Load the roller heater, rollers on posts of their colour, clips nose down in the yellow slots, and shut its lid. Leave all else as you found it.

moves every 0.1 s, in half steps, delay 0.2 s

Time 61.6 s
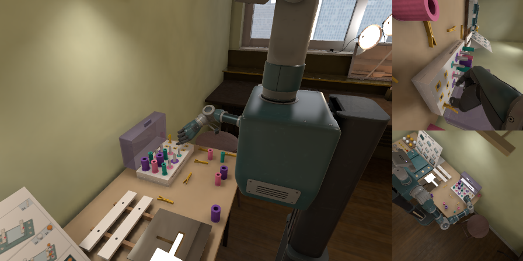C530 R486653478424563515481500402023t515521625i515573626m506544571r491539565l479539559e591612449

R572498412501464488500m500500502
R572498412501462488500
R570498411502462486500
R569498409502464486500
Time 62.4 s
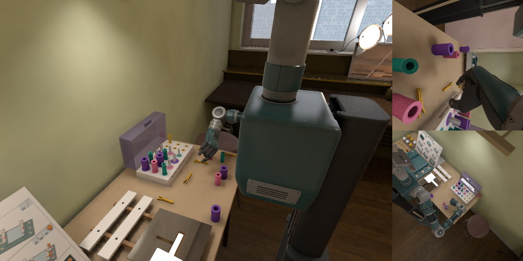C530 R515652442436575481531502405024t515519624i515574626m506544574r491540566l479539559e609601445

R555504424501470490500
R543508440501476490500
R524506464501486494500
R510504485
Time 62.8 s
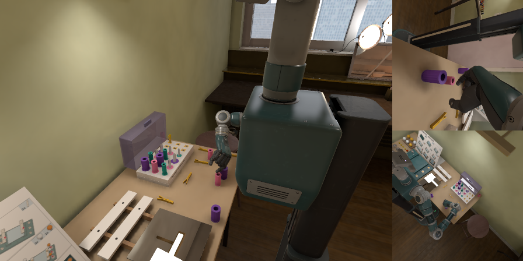C530 R528653425447579469551500414024t515519624i515574626m506544574r491540566l479539559e614598444

hold
R498500498
R498500498
R498510498500498500500
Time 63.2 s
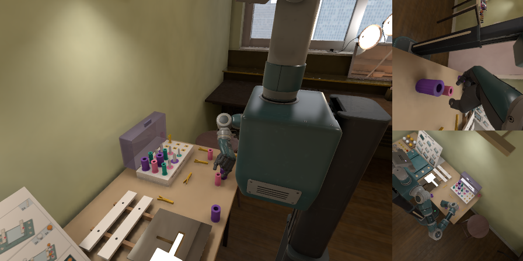C530 R530653422450580467555500416024t515519624i515574626m506544574r491540566l479539559e614598443

R498524500t500502500i500497500
R498530500t500505500i500493500
R498526498t500505500
R500516498t500505500i500493500
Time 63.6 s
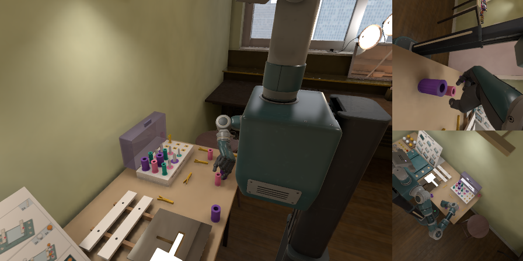C530 R530657422451580466555499417021t515521624i515571626m507544574r491540566l479539559e613599444

R500508498t500504500i501493500
Rt500504500i501493500
Rt500501500i500496499
Rt501506499i501494498m500500499r499500499
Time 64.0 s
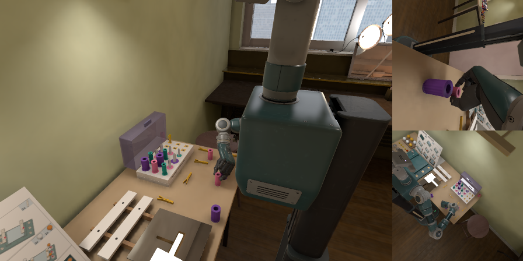C530 R530659422450580466555499417014t515525625i515565626m507544574r491540566l479539559e613600443

Rt501511497i501490497m500500497r499500497l500501498
Rt502514496i502489496r500500497l501500497
Rt502513497m500500497r500500497l501500497
Rt502513497i502487497m500500497r500500497l501501498
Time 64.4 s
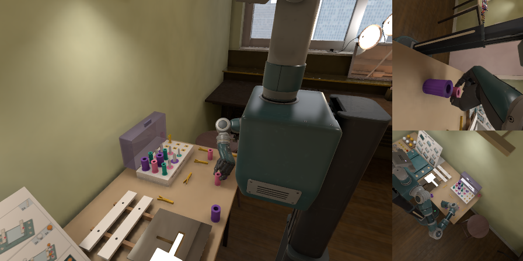C530 R530659422450580467555499417012t515526624i515563626m507544572r490540564l479539557e613600443

R498502500m500500497r500500497l500500498
Rm500500497r500500497l500500498
hold
Rm500500497r500501497l500501498
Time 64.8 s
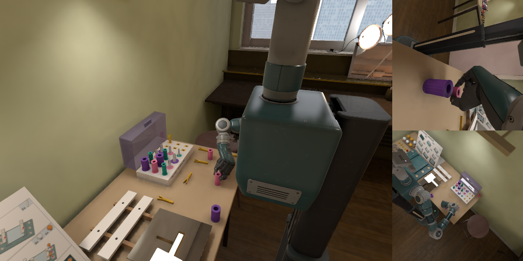C530 R530660422450580466555499417012t515526624i515563626m507544568r490540560l479539554e613600443

hold
R494494499500502500500m500500497r500501498l500501498
R481480504500506498500e490494513
R460464514500510498500m500501498r500501499l500501499e479496524
R433456527500514500500e460502534
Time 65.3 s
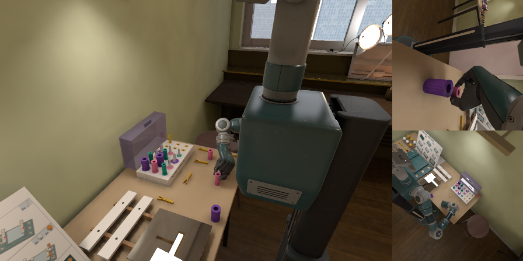C530 R529659422450580467555499416012t515526624i516563626m507544564r490541557l479540552e612600444

R411454536500518500500
R403452541500522500500r499501499
R401450541500522502500
R403450541500522502500
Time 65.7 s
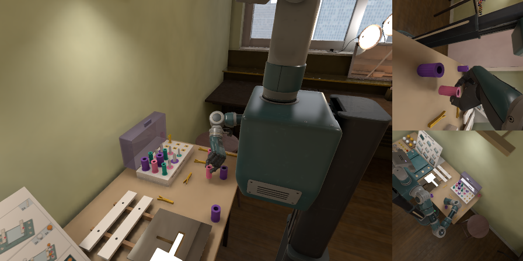C530 R515650428448581472546498411013t515526624i516563626m507545563r490542557l478541551e602600452

R405450542500522500500
R406450544502522500500
R405450544502522502500
R405452544502524502500
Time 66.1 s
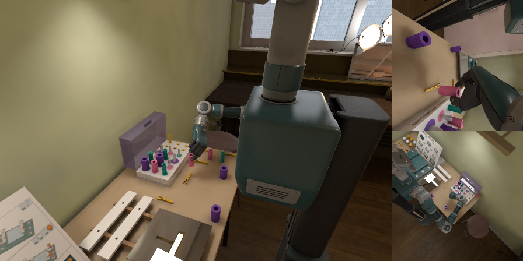C530 R495641438445581480532498405013t515526624i516563626m507545563r490543556l478541551e587601459

R405456544500524502500
R402460545500522502500
R402472547500522502500
R406492550502522502500
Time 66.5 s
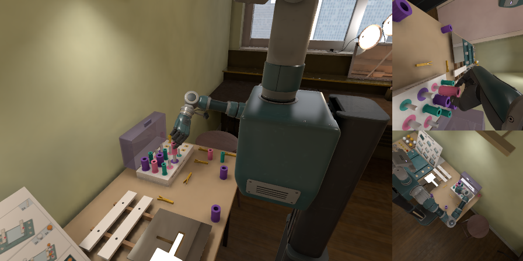C530 R475632447442581489516498401013t515526624i516563626m507545563r490543556l478541551e570603462

R422518546502520502500
R450542535502516500500
R477548522502512500500
R495530508
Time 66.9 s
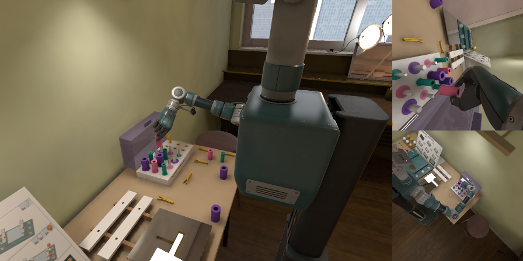C530 R456632457441581497503499400013t515526624i516563626m507545563r490543556l478541551e556606461

hold
hold
hold
hold
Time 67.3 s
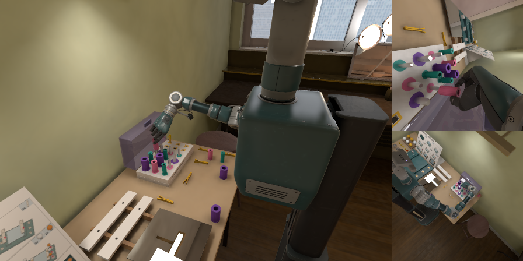C530 R454638460441581500499499400013t515526624i516563626m507545563r490543556l478541551e556607460

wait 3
R500500496498500500500
R500504496496500500500
R500510496
R500518496
R500528496
